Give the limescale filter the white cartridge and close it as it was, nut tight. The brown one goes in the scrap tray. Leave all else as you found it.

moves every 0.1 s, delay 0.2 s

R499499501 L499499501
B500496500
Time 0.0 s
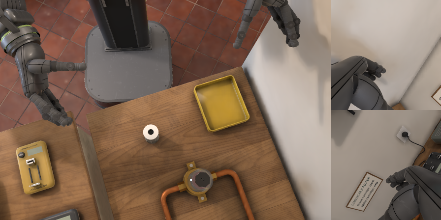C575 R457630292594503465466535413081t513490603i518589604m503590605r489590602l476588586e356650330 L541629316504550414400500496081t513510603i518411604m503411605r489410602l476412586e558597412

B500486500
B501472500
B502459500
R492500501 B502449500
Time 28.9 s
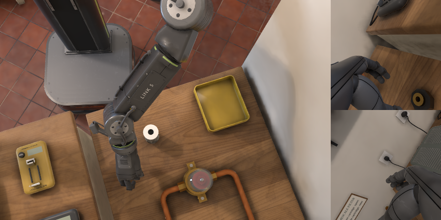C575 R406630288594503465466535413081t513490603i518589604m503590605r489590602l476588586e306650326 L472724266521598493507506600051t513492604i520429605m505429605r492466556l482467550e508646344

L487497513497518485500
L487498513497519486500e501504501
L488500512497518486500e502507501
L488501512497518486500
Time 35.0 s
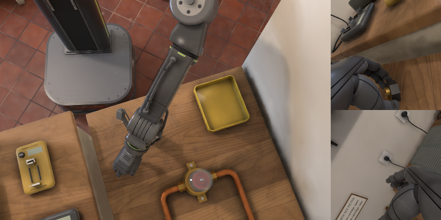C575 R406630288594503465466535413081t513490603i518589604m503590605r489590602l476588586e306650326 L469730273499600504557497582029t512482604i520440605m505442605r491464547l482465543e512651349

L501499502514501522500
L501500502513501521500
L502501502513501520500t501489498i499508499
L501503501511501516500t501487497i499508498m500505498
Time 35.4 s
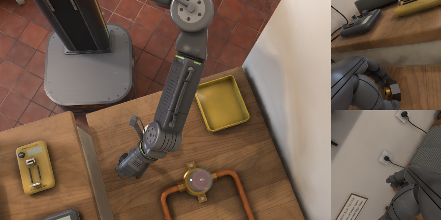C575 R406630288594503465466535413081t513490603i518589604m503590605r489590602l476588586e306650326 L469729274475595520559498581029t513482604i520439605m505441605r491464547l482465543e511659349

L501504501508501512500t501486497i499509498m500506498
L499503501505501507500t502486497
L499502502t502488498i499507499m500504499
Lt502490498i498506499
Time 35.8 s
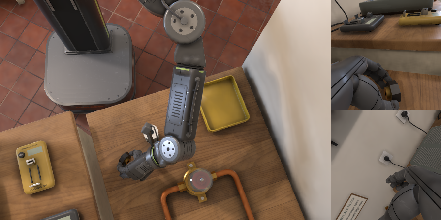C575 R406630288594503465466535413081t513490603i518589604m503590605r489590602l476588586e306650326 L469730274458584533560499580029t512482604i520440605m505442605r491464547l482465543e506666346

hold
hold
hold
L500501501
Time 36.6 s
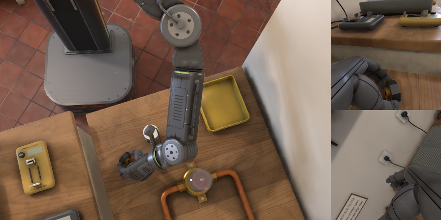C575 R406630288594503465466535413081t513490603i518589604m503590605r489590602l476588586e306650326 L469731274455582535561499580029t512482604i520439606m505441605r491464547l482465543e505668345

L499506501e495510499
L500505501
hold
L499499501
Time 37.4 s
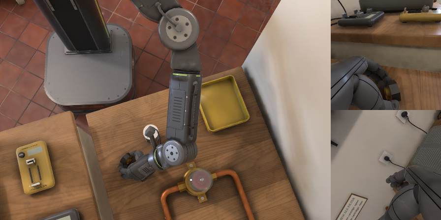C575 R406630288594503465466535413081t513490603i518589604m503590605r489590602l476588586e306650326 L469734274455582535561499580029t512482604i519439605m505441605r491464547l482465543e503671345

hold
L500499502t501491498i499505499m500504499
Lt500496500i500502500m500501500
Lt500501500i500499500m500499500
Lt500501500i500499500m500499500
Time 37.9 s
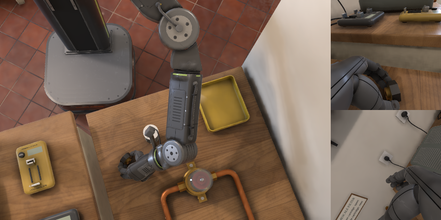C575 R406630288594503465466535413081t513490603i518589604m503590605r489590602l476588586e306650326 L469734274455582535561499580029t512483604i520440605m505441605r491464547l482465543e504671345

L499499501t500502500i500498500m500498500
Lt500502500i500498500m500497500
Lt500505500i500495500m500493500r500500501l500500501
Lt500505500i500495500m500493500l500501503
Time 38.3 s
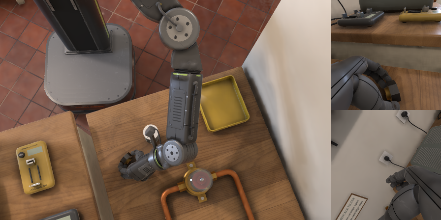C575 R406630288594503465466535413081t513490603i518589604m503590605r489590602l476588586e306650326 L469734274455582535561499580033t512484604i520438605m505440605r491464547l482465543e504671345

L500497501i500496500r500502505l500501502
L501491500t501502500m500497500r500501503l501502504
L502484499l500500503
L504478498r500500502
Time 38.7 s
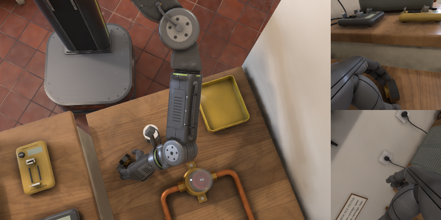C575 R406630288594503465466535413081t513490603i518589604m503590605r489590602l476588586e306650326 L469734274455582535561499580044t512489605i520432605m505433605r491465549l481466545e504671345

L504475497l500500501
L504477497l501500501
L503482498r500500502
L502488499l500500501
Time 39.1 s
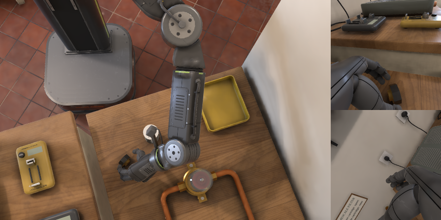C575 R406630288594503465466535413081t513490603i518589604m503590605r489590602l476588586e306650326 L471728273455583535560499580046t513490605i520432605m505431605r491466553l481466548e505668345

Lr500500502
hold
hold
L499498502i500499500
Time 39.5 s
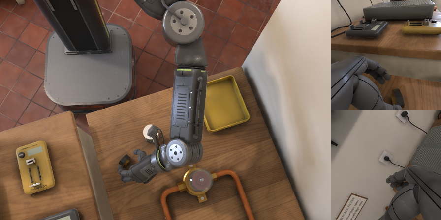C575 R406630288594503465466535413081t513490603i518589604m503590605r489590602l476588586e306650326 L472724272455583535561499580046t513490605i520432605m505431605r491466554l482466549e506666345

L498493502499500499500t500503500i500497500m500498500e502493500
L498488502497500497500
L497486503493500493500m500498500
L495489504490501488500
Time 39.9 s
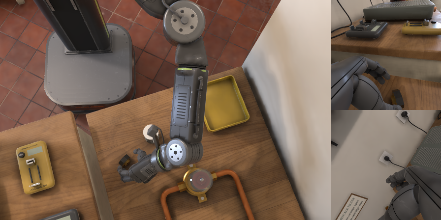C575 R406630288594503465466535413081t513490603i518589604m503590605r489590602l476588586e306650326 L471723272456583534560499580048t513491605i520430605m505430605r491466555l481466549e506666346

L494492505487501485500
L493494506486501483500
L492496506485501482500
L492497506485501482500
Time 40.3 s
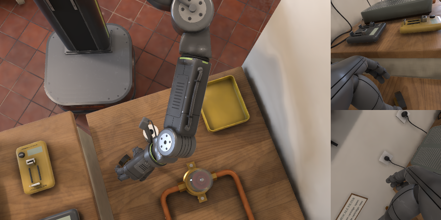C575 R406630288594503465466535413081t513490603i518589604m503590605r489590602l476588586e306650326 L471720273468591525561500579051t513493605i520429605m505429605r491466555l481466549e511660349

L491498506484501482500
L491498507485501482500
L491499507485501482500e504483504
L491499507485501482500e503484503
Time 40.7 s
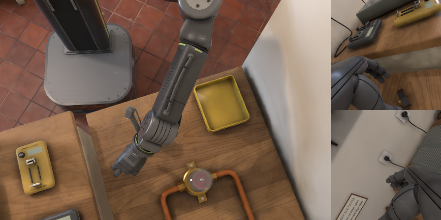C575 R406630288594503465466535413081t513490603i518589604m503590605r489590602l476588586e306650326 L469720274488599508562500579051t513493605i520429605m505429605r491466555l481466549e515655354

L491500507485502482500e501488501
L491501507485502482500e500494500
L491501506484502482500
L491501506484501482500
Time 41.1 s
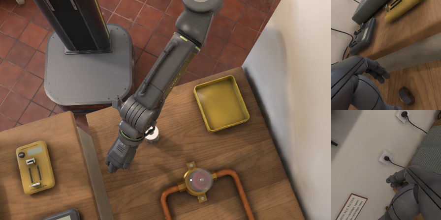C575 R406630288594503465466535413081t513490603i518589604m503590605r489590602l476588586e306650326 L467720276509599492563500578051t513493605i520429605m505429605r491466555l481466549e516650355

L491502506484501482500
L492502505484501482500
L492503505484501482500
L492504506484501482500
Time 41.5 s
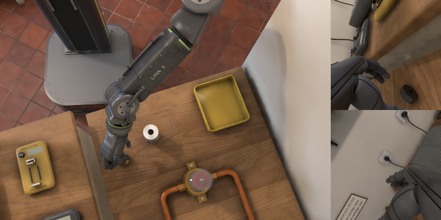C575 R406630288594503465466535413081t513490603i518589604m503590605r489590602l476588586e306650326 L465721277529592475564501577051t513493605i520429605m505429605r491466555l481466549e516651355

L492504506484501482500
L492505505484501482500
L493505505485501482500
L493506505485501483500
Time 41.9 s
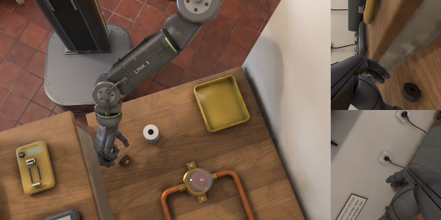C575 R406630288594503465466535413081t513490603i518589604m503590605r489590602l476588586e306650326 L463722278547579459565501576051t513493605i520429605m505429605r491466555l481466549e515656354

L494507504487501485500
L495507504490501489500
hold
L499502502497500497500
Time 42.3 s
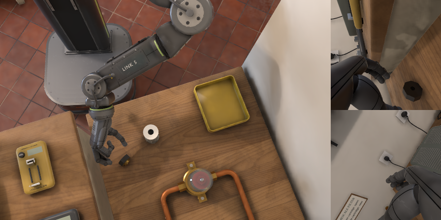C575 R406630288594503465466535413081t513490603i518589604m503590605r489590602l476588586e306650326 L462724279559561448566500575051t513493605i520429605m505429605r491466555l481466549e512662351

hold
hold
hold
L502505499t500498500i500502500m500502500l501501501
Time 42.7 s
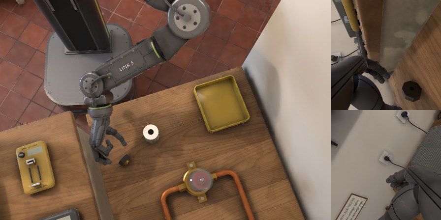C575 R406630288594503465466535413081t513490603i518589604m503590605r489590602l476588586e306650326 L461725279561557445566501575051t513493605i520429605m505429605r491466555l481466549e510664350

L503510497t500495500e496501496
L504513496t500498500e495503496
L505513495500499500500t500495500i500503500m500503500
L506515495t499500500i500501500m500501500
L507517495t500501500
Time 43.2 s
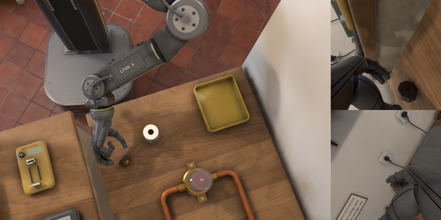C575 R406630288594503465466535413081t513490603i518589604m503590605r489590602l476588586e306650326 L462727278562557445566501575046t513490605i520431605m505431605r491466555l482467550e510664349

L506517496
L505513496t500498500i500503500m500503500
L503509498t500495500i500505500m500505500
L502505499i500505500m500505500
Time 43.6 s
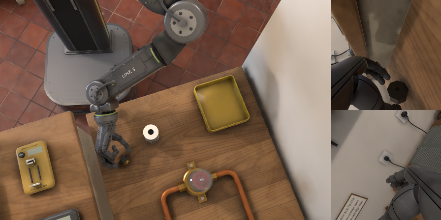C575 R406630288594503465466535413081t513490603i518589604m503590605r489590602l476588586e306650326 L464733276562557446565500576045t513489605i520432605m505432605r491466555l482467550e508667349

Lt500496500i500505500m500505500
Lt500496500i500505500m500505500
Lt500496500i500505500m500505500
Lt500499500i500501500m500501500
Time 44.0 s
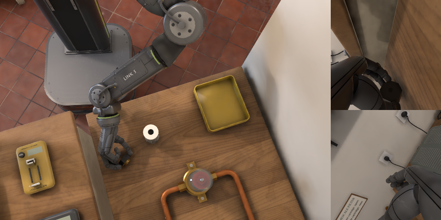C575 R406630288594503465466535413081t513490603i518589604m503590605r489590602l476588586e306650326 L465735275562557446565500576035t513485605i520438605m505437605r491466555l482467550e508668349

Lt501493499i499503499m500503499r500500499l500500499
Lt501486497i499505499m500505498r500500497l500500498
L500496500501500501500t501484496i499507498m500507497l501500498
L500489500503500503500l501500498
L500485500505499508500t501484496i499509498m500508497r500500498l501500498
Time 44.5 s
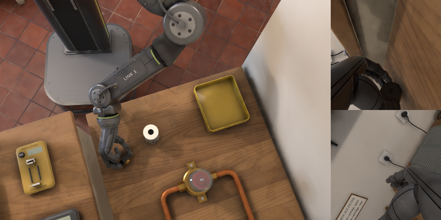C575 R406630288594503465466535413081t513490603i518589604m503590605r489590602l476588586e306650326 L465735275562557446565500576031t513484605i520440605m505440605r491466554l482467549e508668349

L501487499508497513500m499508498r500500498
L503491498510496517500r500500498l500500498
L503494498512496520500
L503495498512496521500m500508498r500500498l500500498
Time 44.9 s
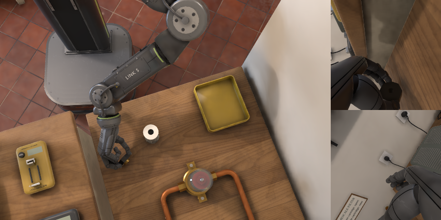C575 R406630288594503465466535413081t513490603i518589604m503590605r489590602l476588586e306650326 L466732275558564450564501577030t513483604i520440605m505440605r492466551l483467547e510665350

L503495497513495521500e506486504
L504495497513495521500e505486503
L503495497513495521500r500499498l500499499e504486502
L504496497512496520500e503486501
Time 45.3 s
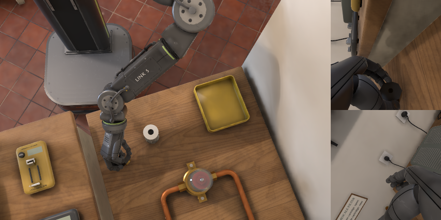C575 R406630288594503465466535413081t513490603i518589604m503590605r489590602l476588586e306650326 L466732275543582463560505580030t513483604i519440605m505440605r492466549l482467545e513661352

L504496497512496520500
L504496497512496521500
L504496497513495521500
L504496497513495521500
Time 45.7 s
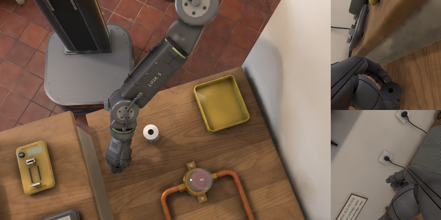C575 R406630288594503465466535413081t513490603i518589604m503590605r489590602l476588586e306650326 L467731274524594477554506584030t513483604i519440605m505440605r492465548l482466544e514656353

L504497497513495520500
L505498496512495520500
L505499496512495520500
L504499496512495521500
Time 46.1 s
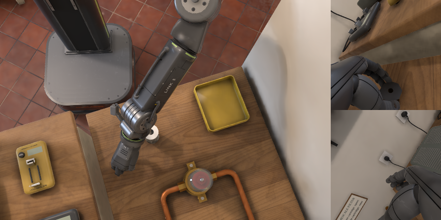C575 R406630288594503465466535413081t513490603i518589604m503590605r489590602l476588586e306650326 L468731273502600493549506587030t513483604i519440605m505440605r492465548l482466544e514652352

L504499496512496522500t500484497r500499499l500499499
L504500497512496522500
L504500497512496521500
L503501498511496518500
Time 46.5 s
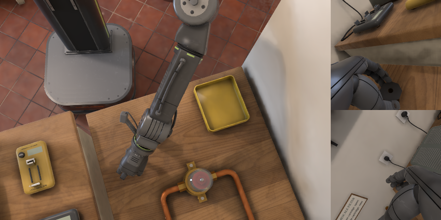C575 R406630288594503465466535413081t513490603i518589604m503590605r489590602l476588586e306650326 L469731272479598506542503590030t513483604i519440605m505440605r492465547l482466543e513655352

L502503498508497515500
L501504500505498510500
hold
hold
